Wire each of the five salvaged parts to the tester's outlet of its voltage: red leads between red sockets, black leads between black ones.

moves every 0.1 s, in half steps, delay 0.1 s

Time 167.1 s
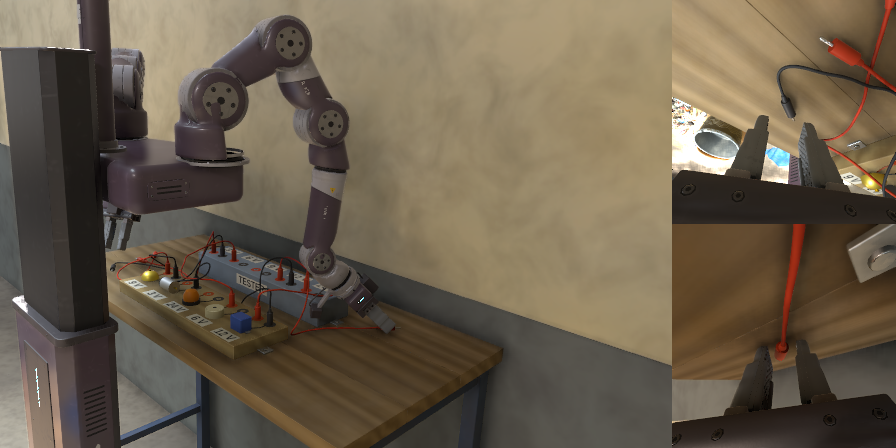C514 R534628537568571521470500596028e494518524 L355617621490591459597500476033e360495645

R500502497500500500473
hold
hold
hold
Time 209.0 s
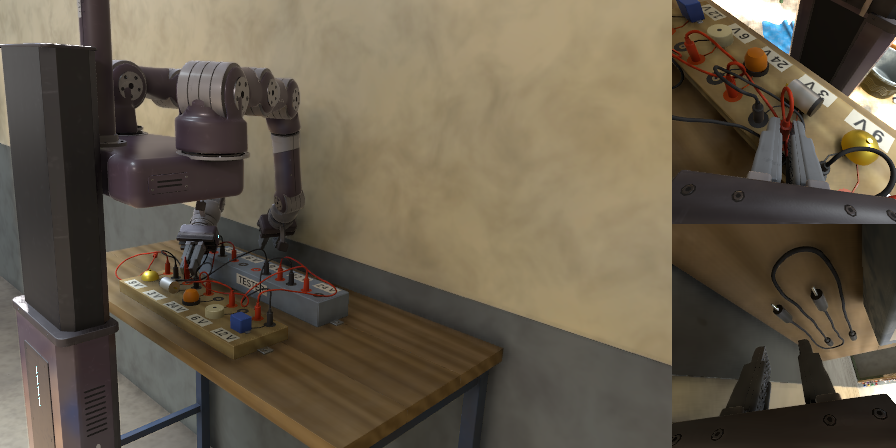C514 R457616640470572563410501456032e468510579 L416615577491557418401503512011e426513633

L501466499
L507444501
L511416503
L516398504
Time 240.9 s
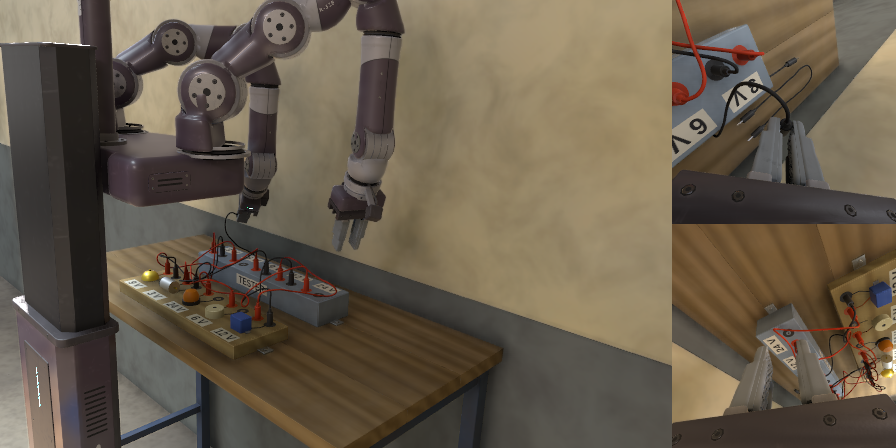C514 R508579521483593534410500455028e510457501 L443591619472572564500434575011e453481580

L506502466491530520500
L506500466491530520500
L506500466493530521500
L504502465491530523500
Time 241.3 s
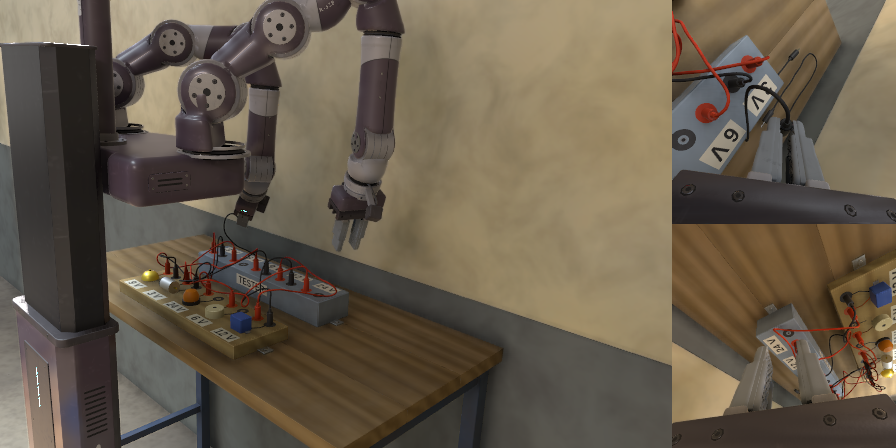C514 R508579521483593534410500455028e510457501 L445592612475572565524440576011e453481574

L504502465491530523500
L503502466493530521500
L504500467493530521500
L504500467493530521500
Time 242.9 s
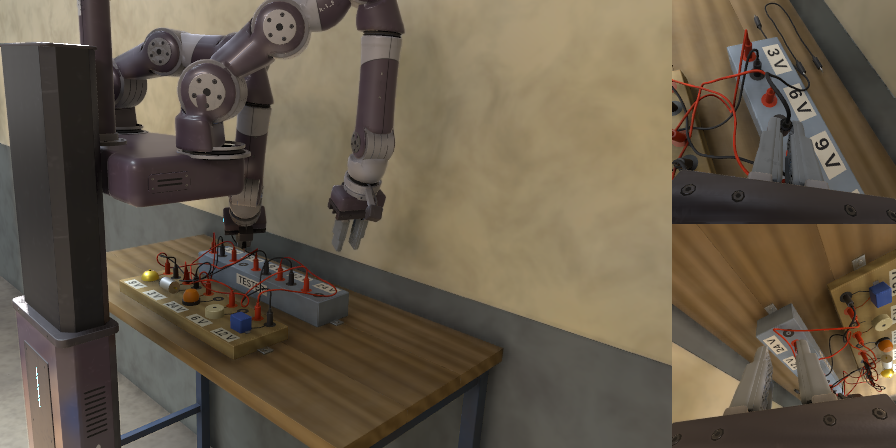C514 R508579521483593534410500455028e510457501 L449600586489570570598498518010e454491545

L496510499
hold
L497500500
L497500500500500500500
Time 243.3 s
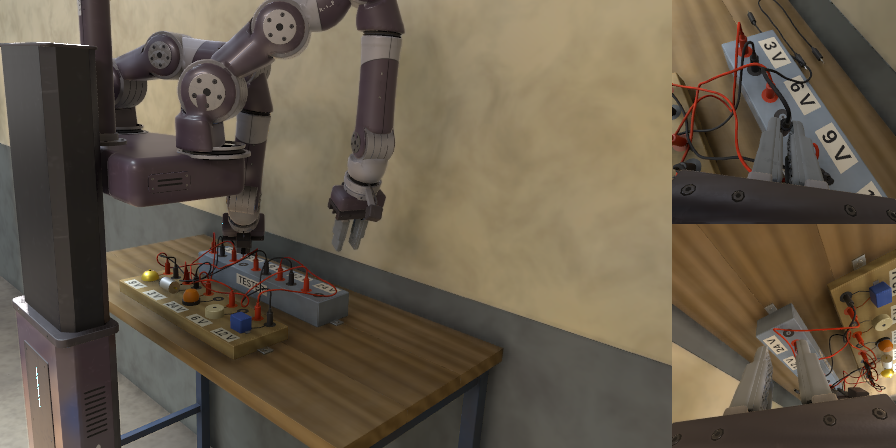C514 R508579521483593534410500455028e510457501 L449602586489570570599500515010e454493545

L497496500
L497482503
L497472508
L496480516499500499500
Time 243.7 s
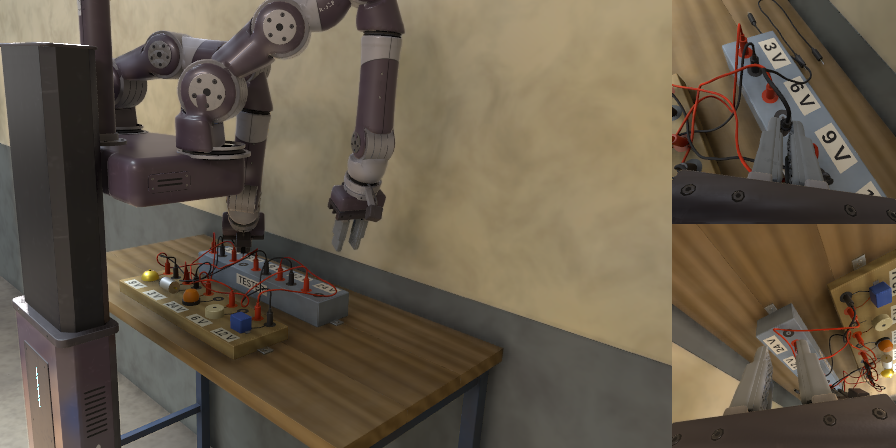C514 R508579521483593534410500455028e510457501 L449600586490570570599500515010e453490546

L494492525497502500500
L493502530
L493508530
L494522520499500499500
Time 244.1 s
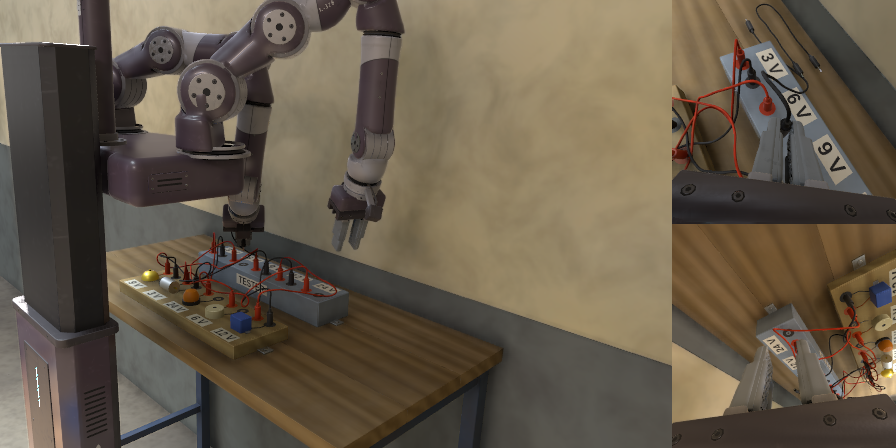C514 R508579521483593534410500455028e510457501 L448599591490571569599500514010e454489552

L496536510
L497536503
L497528500
L497522500
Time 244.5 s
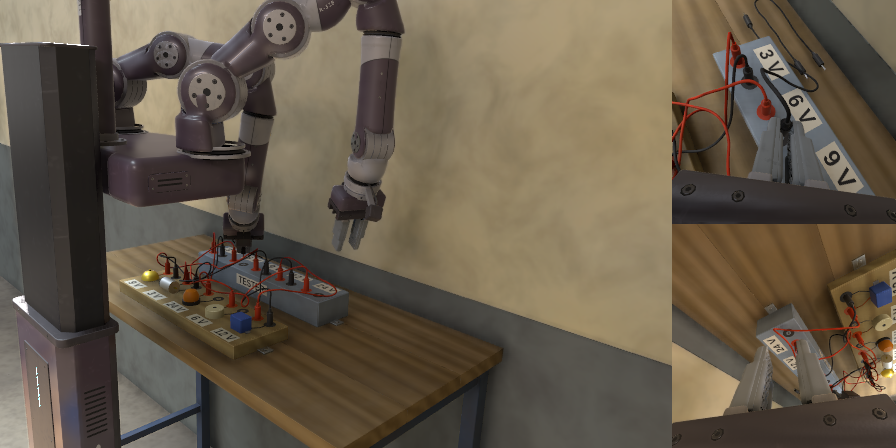C514 R508579521483593534410500455028e510457501 L448606594490572569599500514010e456496553

L497516500
L497508500
hold
hold
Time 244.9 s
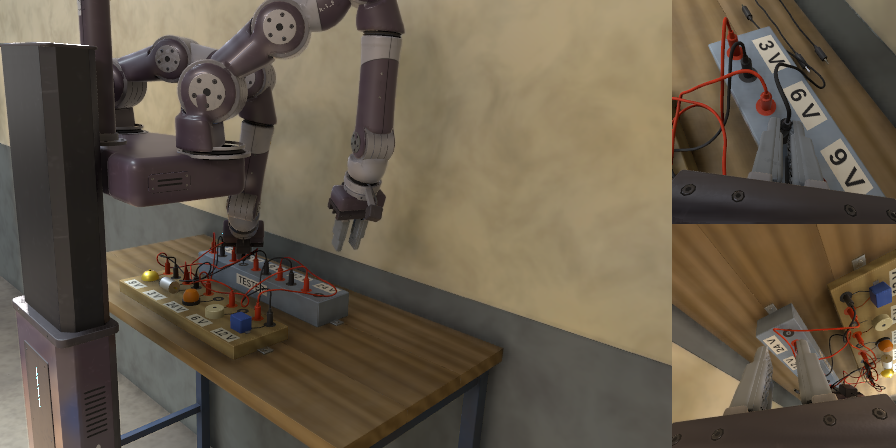C514 R508579521483593534410500455028e510457501 L448609594490572569599500514010e456499553

hold
L499506499
L499514499
L497520500
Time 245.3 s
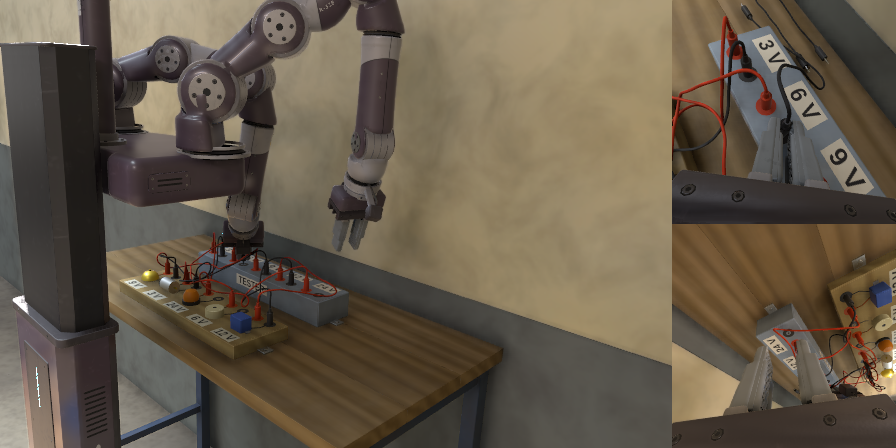C514 R508579521483593534410500455028e510457501 L448610594490571569599500514010e456500553

L497522500
L497520500
L497516500
hold
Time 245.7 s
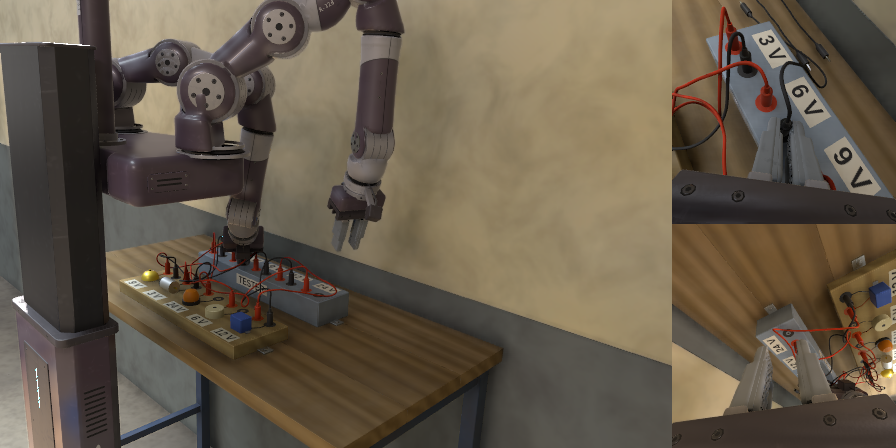C514 R508579521483593534410500455028e510457501 L448612594490570570599500514011e456502552

hold
L497510500
L497506500
hold
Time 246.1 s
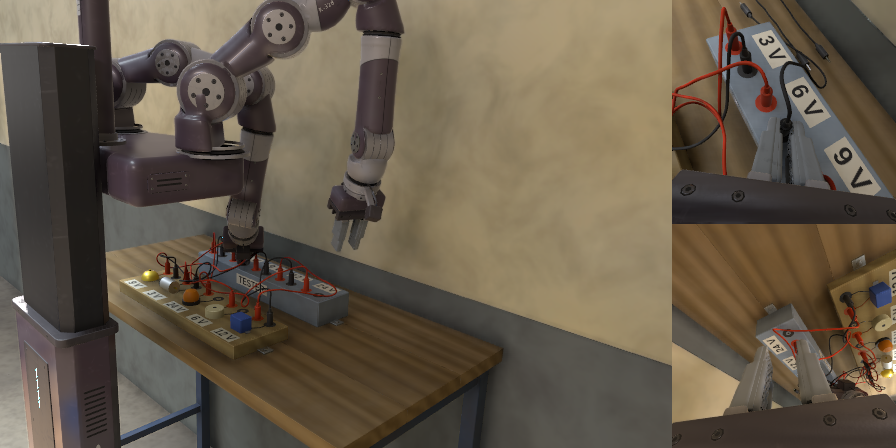C514 R508579521483593534410500455028e510457501 L448612594490571570599500514011e456502552

hold
L497502500497500500510
L499498499
L499488490
L500474480497500500516
L503450469
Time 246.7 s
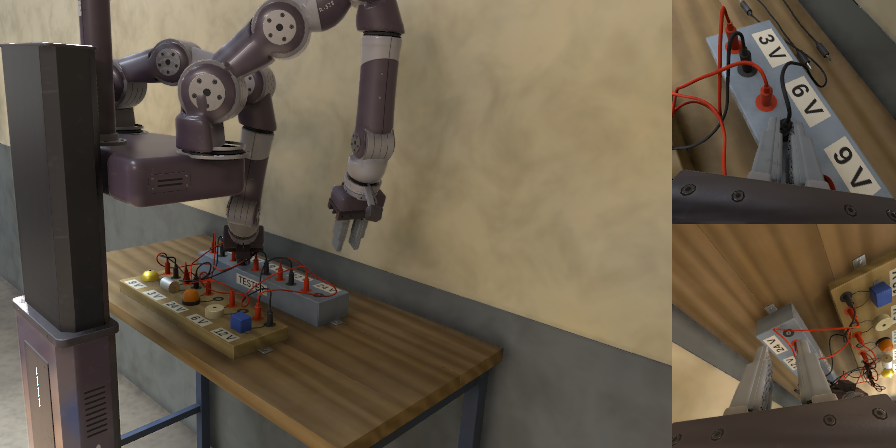C514 R508579522483593534410500455028e510457501 L448612593490572569599500514011e456500552

L501432459
L497448477500498500500
L497464497499492499500
L497464511497480494500
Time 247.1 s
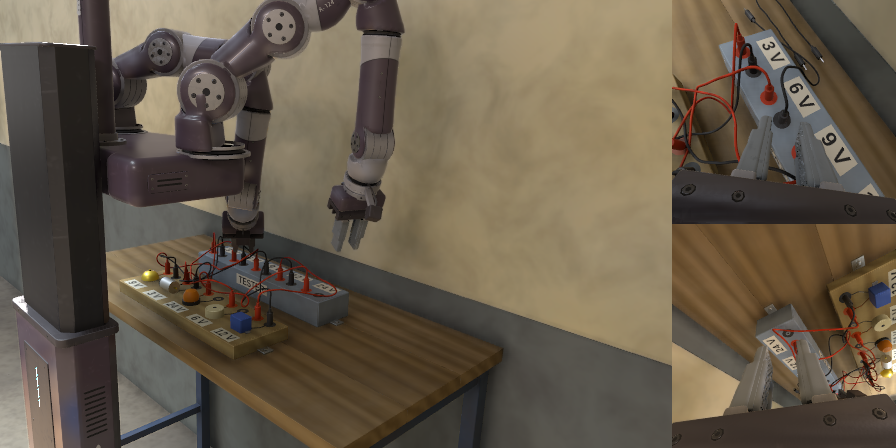C514 R508579521483592534410500456028e510456501 L448601587491572569599500514027e454490547

L497460517496470490500
L494462517497464489500
L491468517497462489500
L489478520496464487500
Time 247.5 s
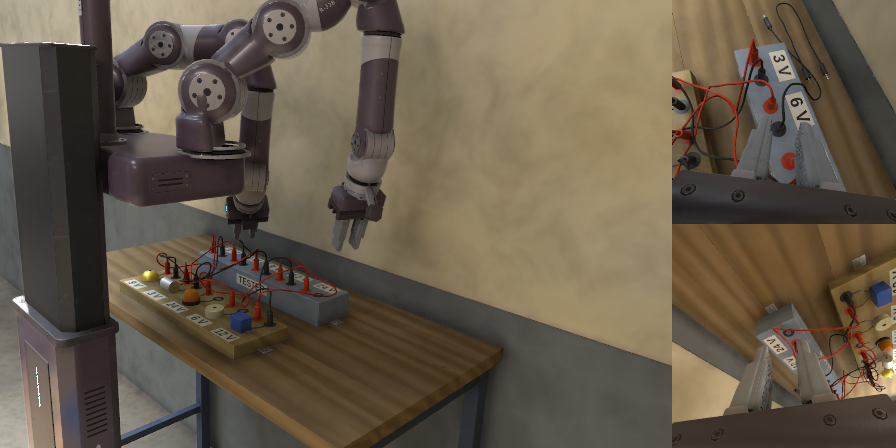C514 R508579522483593534410500455028e510457501 L448592590481575563593493537027e453479556

L490488524497464486500
L491494525499464487500
L490498524497464486500
L489498525497466486500
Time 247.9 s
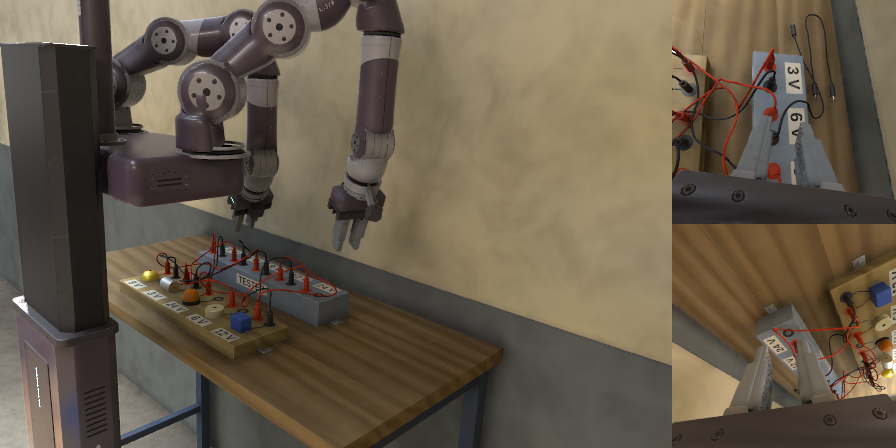C514 R508579521483593534410500456028e510457501 L447590595473579555580487558027e453476563

L489498525497466486500
L487498524499464484500
L487498524500464486500
L489496525500464486500
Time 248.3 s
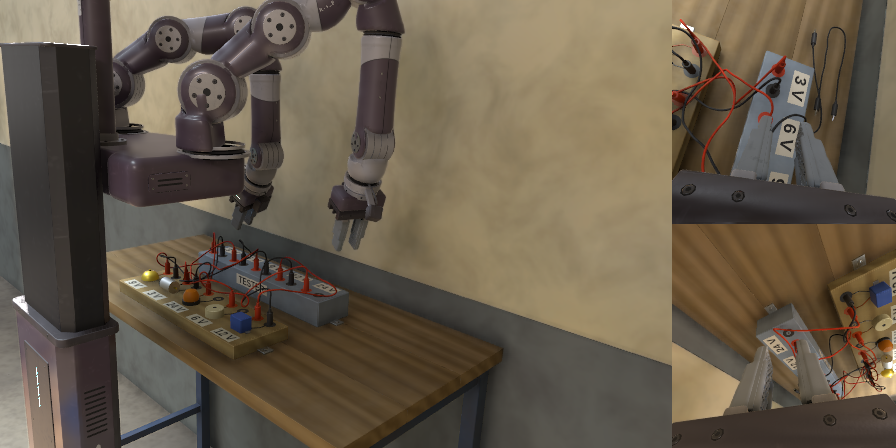C514 R508579521483593534410500455028e510457501 L444590601468583545557479579027e451473575

L490496527499466484500
Re500502500 L487498527500466483500e494488542
L486498525501464484500
L486498525501464484500
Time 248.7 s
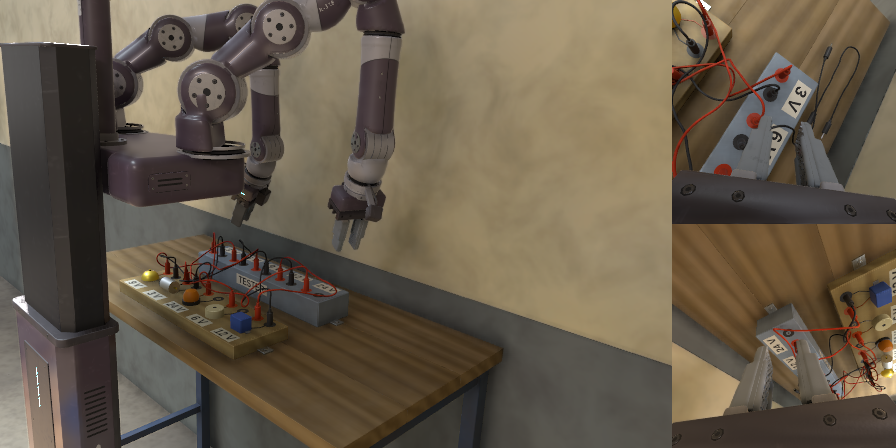C514 R508579521483593534410500455028e510457501 L443590607467587536532475591027e449471584

L487496527501466484500
L487496527503466486500
L486496525504466484500
L486498525504466484500
